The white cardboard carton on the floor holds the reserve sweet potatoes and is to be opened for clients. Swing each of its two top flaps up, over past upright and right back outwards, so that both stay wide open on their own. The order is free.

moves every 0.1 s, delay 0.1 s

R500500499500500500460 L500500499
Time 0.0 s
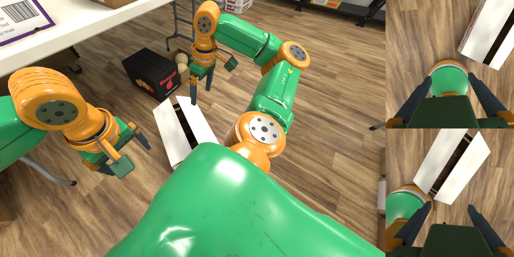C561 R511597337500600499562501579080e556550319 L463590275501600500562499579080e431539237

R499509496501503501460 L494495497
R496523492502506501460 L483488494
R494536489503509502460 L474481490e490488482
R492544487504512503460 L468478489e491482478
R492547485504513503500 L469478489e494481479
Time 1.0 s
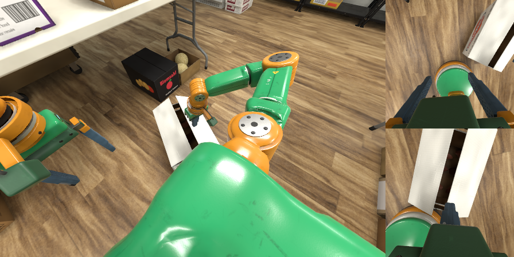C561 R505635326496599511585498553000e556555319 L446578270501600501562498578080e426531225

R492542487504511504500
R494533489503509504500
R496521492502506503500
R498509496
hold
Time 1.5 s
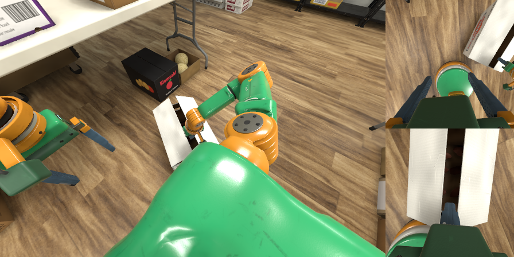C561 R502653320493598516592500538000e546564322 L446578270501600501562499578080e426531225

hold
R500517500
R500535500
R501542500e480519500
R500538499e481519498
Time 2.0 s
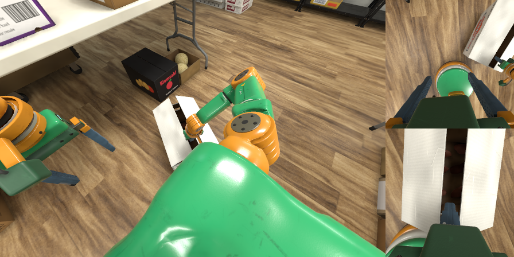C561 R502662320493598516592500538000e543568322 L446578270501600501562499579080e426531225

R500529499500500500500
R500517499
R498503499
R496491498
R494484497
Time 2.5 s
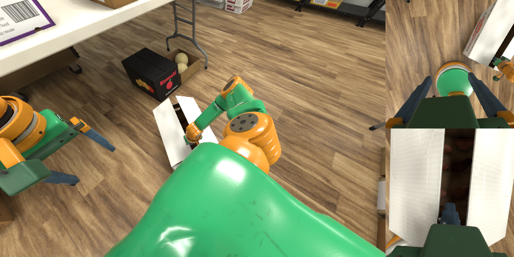C561 R502672320494598516592500538000e536575321 L446578270501600501562499579080e426531225

R493480496
R489476494
R485473493
R478471491
R472470488499500501500
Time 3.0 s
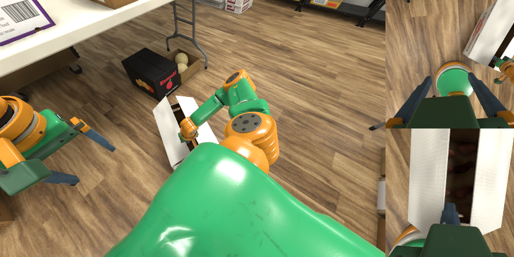C561 R496660317494598516592500538000e537570323 L446578270501600501562499579080e426531225

R465474485499500503500
R459479482498500505500e472499502
R454484480498500505500
R453491479498500505500
R453501479498500505500
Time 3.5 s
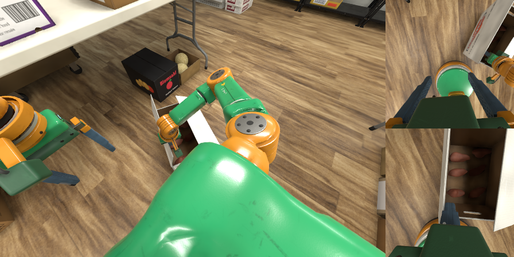C561 R475649309488598514592506538000e525569324 L446578270501600501562499579080e426531225

R454510479498499506500
R456519480497499507500
R460527482497500507500
R467535485498500507500
R474540488498500507500e483521476
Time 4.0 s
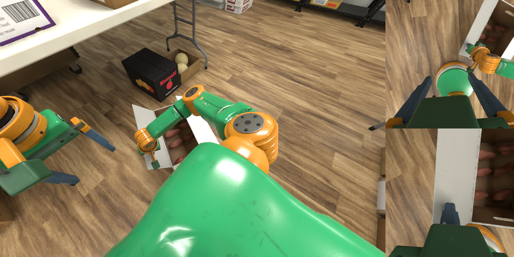C561 R453658299480597510591515538000e507578316 L446578270501600501562499579080e427531225

R483540492498500506500
R490536495498499506500
R496528497498499505500
R500519499499500504500
R501510500
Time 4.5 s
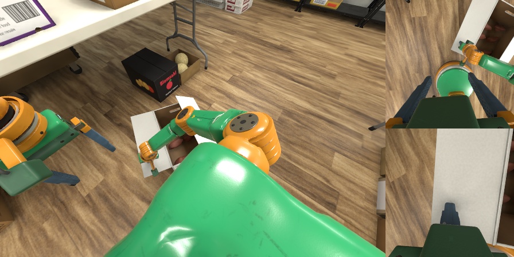C561 R446677296471596506589525537000e501588305 L446578270501600501562499578080e427531225

hold
hold
hold
R511489506501500498500
R522479512501500497500
R530472516501500496500
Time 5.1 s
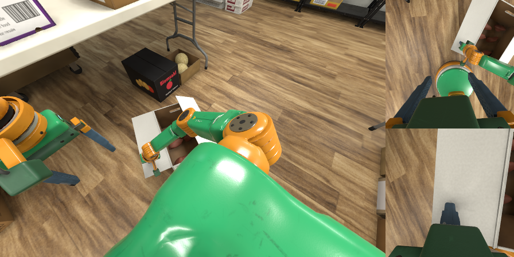C561 R448677297471595507589525537000e503588306 L446578270501600501562499579080e427531225

R535470518502500495500e525478529
R538470519503500494500e526476526
R539471519503500494500e528477522
R541473520502500494500e530477518
R542474521502500493500
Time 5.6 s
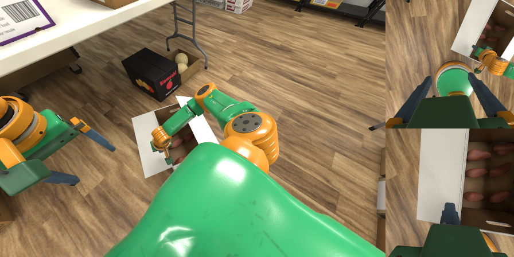C561 R466661306478597510591517538000e518577320 L446578270501600501562499579080e426531225

R543477522503500493500
R545482522503500493500
R547490523502500493500
R546498522502500494500
R538507518502501494500
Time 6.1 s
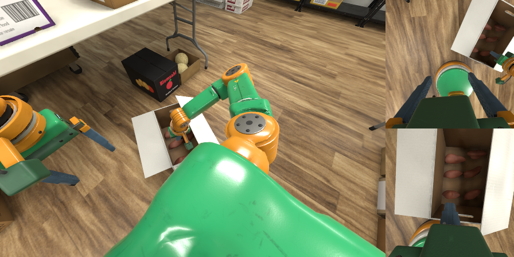C561 R488650318487598513592506539000e538566324 L446577270501600501562499579080e426531225

R528512513502500495500
R515509507
hold
hold
R500499500
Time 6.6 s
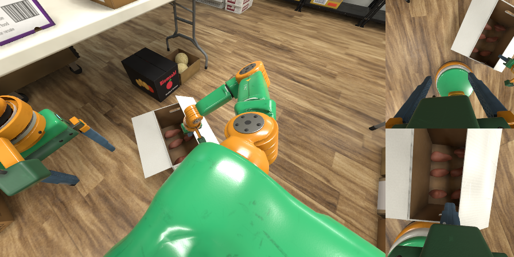C561 R500653324493599515592500539000e544564323 L446577270501600501562499579080e426531225

R500502500
R501516500
R502532500
R501540500501501500500
R501540500e480521497
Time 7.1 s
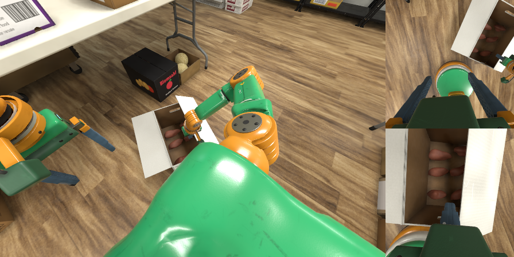C561 R501663324494599516592500539000e542567323 L446577270501600501562499579080e426531225

R500530499
R500518499
R502503500
R505491501
R507484502
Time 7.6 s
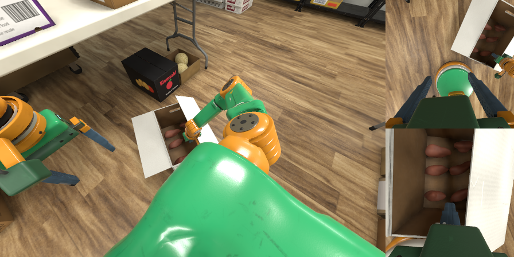C561 R502673324494598516592500538000e536575321 L446577270501600501562499579080e426531225

R509480503
R511476505
R516473507
R522470509500500499500
R528470512500500498500
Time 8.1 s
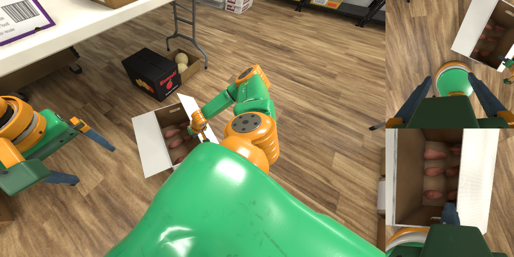C561 R508661327493598516592500538000e545566322 L446578270501600501562499579080e426531225

R536473515501500496500
R542477517502500495500
R546484518502500495500
R548492519502500495500
R549502520502500494500
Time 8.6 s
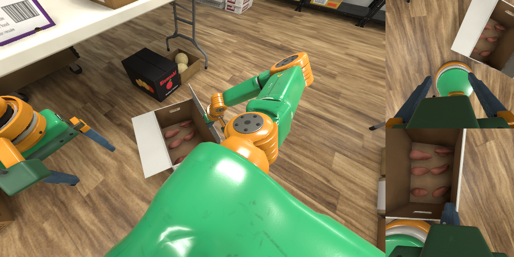C561 R528649336498598518592495539000e561554315 L446578270501600501562499579080e426531225

R548510519502500494500
R544520518503500494500
R540527517503500493500
R533535514503500493500
R527540512503501494500
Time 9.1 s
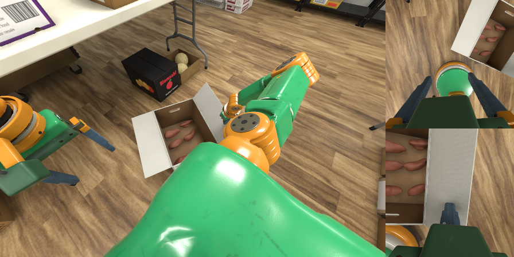C561 R551658345508597522591484538000e562554314 L446577270501600501562499579080e426531225

R518539508503501495500
R509535504503500495500
R503528501503500496500
R500520499502500497500
R499510499
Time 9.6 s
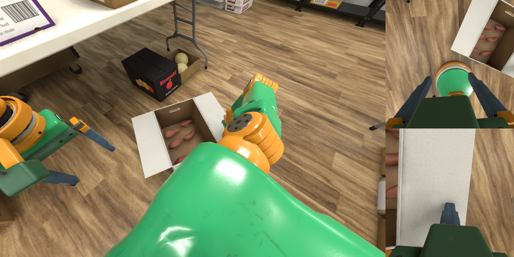C561 R558677348516595526589475537000e550570318 L446577270501600501562499578080e426531224

hold
hold
R500499499
R500497499500500500540
R499483498500500500540
R498468496500500500540
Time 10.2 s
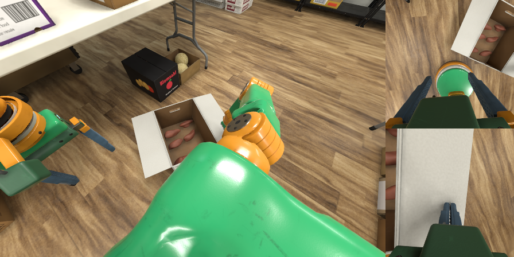C561 R558678348517595526589474537013e549572318 L446577270501600501562499579080e426531225

R497456494500500500540
R497451492500500500528
R496449491
R496449491e529471476
R497457493e524478476
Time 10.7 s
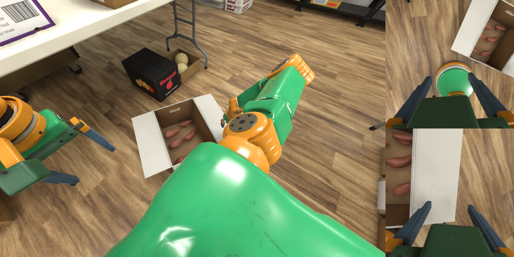C561 R556656345517595526589474537080e563553314 L446578270501600501562499579080e426531225

R498469494499500500500
R499483497
R500494499
R500499499
hold
